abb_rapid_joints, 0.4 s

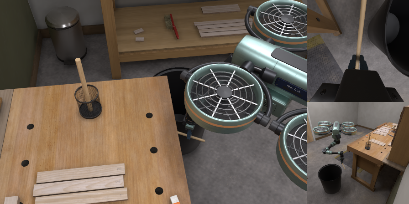R joints 53 74 -109 137 -115 89 -111, 302 84 441, 1 0 -100, 30 -95 0, 11. Torso joints 173. Camera -119 895 1858, 39 -48 -79, -78 -62 -1
MoveAbsJ [53.2,74.5,-109.3,136.7,-115.0,88.8,-111.1], vmax, fine, tool0;
g_MoveTo 11.2;
Set_torso [173.1];

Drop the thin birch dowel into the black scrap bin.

MoveAbsJ [59.1,80.1,-94.1,135.3,-100.0,94.3,-109.2], vmax, fine, tool0;
g_MoveTo 0.0;
